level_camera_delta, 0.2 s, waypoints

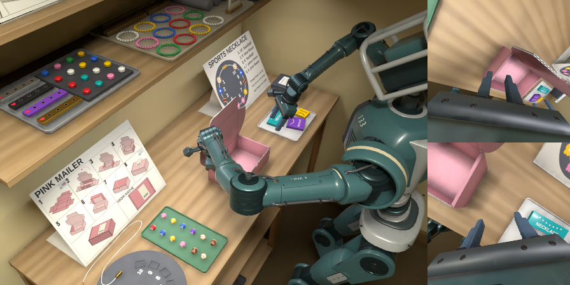R 266 981 1236, -31 95 4, -20 -11 97, 65. L 17 941 939, 11 93 36, 12 -37 92, 28. Base. Camera 1098, 0 66 75, 100 0 0

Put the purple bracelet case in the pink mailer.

R537513536504464489510 L485486491508487468500
